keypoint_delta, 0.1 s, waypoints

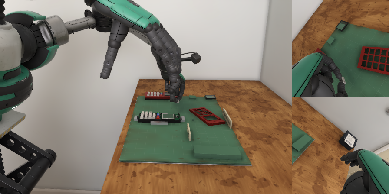R -12 110 479, 0 100 0, 100 0 -7, 96, tips 15 -12 123, 21 106 124, 4 106 125, -13 107 122, -28 104 102. L 107 330 952, -5 99 -11, -45 -11 -88, 2, tips 18 -34 106, 18 -57 108, 6 -44 67, -10 -42 60, -21 -40 54. Base. Camera 365, 0 31 95, 100 0 0

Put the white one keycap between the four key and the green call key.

R500500500499499500499499500 L431505460511495476496497471t500498499i500503498m500500500r500500500l500500500 B500501500
